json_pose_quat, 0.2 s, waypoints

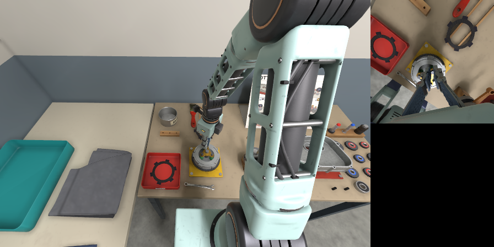R 396 50 120, 0 0 -100, 82 -58 0, 10. Base. Camera -4 137 753, 63 1 -77, 2 -100 0
{"arm": {"position": [0.396, 0.050, 0.120], "rotation": [0.001, -0.888, -0.460, 0.002], "gripper": 0.010}, "base": [0.000, 0.000, 0.000]}

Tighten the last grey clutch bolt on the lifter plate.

{"arm": {"position": [0.398, 0.048, 0.120], "rotation": [0.001, -0.961, -0.278, 0.002], "gripper": 0.007}}
